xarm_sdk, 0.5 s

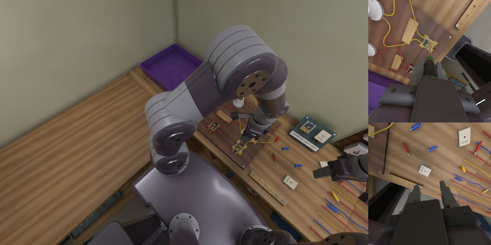R 422 -250 172, 1 -1 -100, 59 -81 1, 52. L 357 46 158, 1 0 -100, -93 -36 0, 30. Base. Camera -13 46 749, 34 34 -88, 71 -70 0
right.set_servo_cartesian([422.2, -249.6, 172.3, 179.5, -0.2, 35.9])
right.set_gripper_position(466)
left.set_servo_cartesian([357.3, 46.5, 158.3, -179.7, -0.1, -68.8])
left.set_gripper_position(271)
base.move(0.0, 0.0, 0.0)

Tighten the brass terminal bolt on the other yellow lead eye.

right.set_servo_cartesian([422.3, -249.7, 172.2, 179.5, -0.2, 35.9])
left.set_servo_cartesian([357.7, 45.5, 156.5, -179.7, -0.3, -79.3])
left.set_gripper_position(187)
